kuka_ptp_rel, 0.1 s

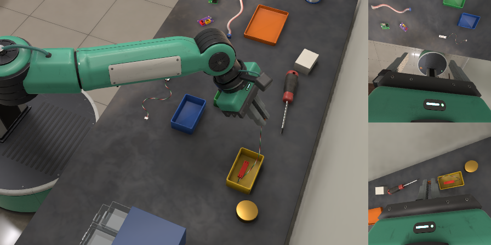R joints 87 9 -89 44 -110 58 -131, 903 -75 157, 56 9 -82, -9 -98 -16, 9. L joints 87 33 -63 98 91 -116 65, 583 160 296, 0 0 -100, 0 -100 0, 110. Torso joints 598. Camera 957 -636 910, -22 53 -82, 92 40 1

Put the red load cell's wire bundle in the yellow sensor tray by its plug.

R: PTP_REL {A1 -0.52, A2 -0.78, A3 -0.22, A4 -0.84, A5 -0.23, A6 -0.57, A7 0.16}
R: GRIP(0.0)
